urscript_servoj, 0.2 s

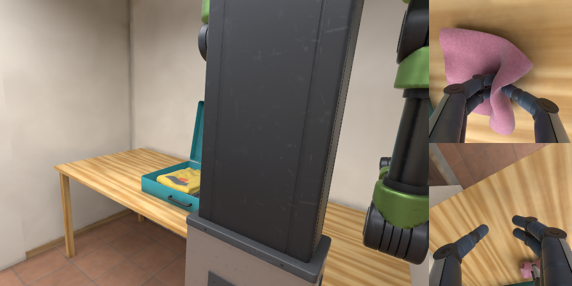R joints 0 -9 113 -14 -61 -158, 485 -248 208, 9 0 -100, -94 34 -8, 38, tips 0 -28 146, 12 27 147, -12 27 147. L joints -7 9 64 34 -75 79, 484 127 22, 3 12 -99, -13 -98 -12, 5, tips 0 10 140, 12 -13 144, -12 -13 144. Torso joints 794. Base. Camera -512 -159 636, 81 54 -23, 57 -82 6
servoj([0.0084, -0.1618, 1.9727, -0.2437, -1.0636, -2.7619]) # right
rq_move(179) # right
set_thumb([0.000, -0.028, 0.146]) # right
set_index([0.012, 0.027, 0.147]) # right
set_middle([-0.012, 0.027, 0.147]) # right
servoj([-0.1237, 0.1509, 1.1163, 0.5966, -1.3114, 1.3843]) # left
rq_move(244) # left
set_thumb([0.000, 0.010, 0.140]) # left
set_index([0.012, -0.013, 0.144]) # left
set_middle([-0.012, -0.013, 0.144]) # left
set_torso([0.794])
set_base([0.000, 0.000, 0.0000])

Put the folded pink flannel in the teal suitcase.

servoj([0.0074, -0.1614, 1.9732, -0.2444, -1.0651, -2.7613]) # right
servoj([-0.1190, 0.1517, 1.1083, 0.5970, -1.3137, 1.3790]) # left
rq_move(255) # left
set_thumb([0.000, -0.010, 0.130]) # left
set_index([0.012, 0.006, 0.136]) # left
set_middle([-0.012, 0.005, 0.136]) # left
